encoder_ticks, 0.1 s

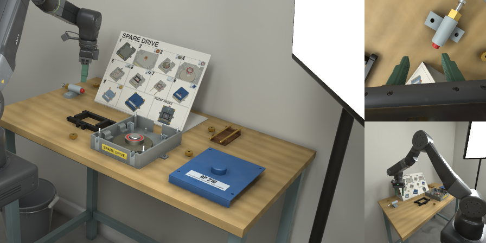R joints -18 47 65 5 69 68, 634 139 100, -6 6 -100, 78 62 0, 56. Torso joints 467. Base. Camera -645 -1076 716, 79 46 -41, 54 -84 9
1841,2588,2792,2103,2833,2819,56,467,0,0,2048

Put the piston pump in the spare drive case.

1788,2610,2770,2076,2810,3139,56,467,0,0,2048
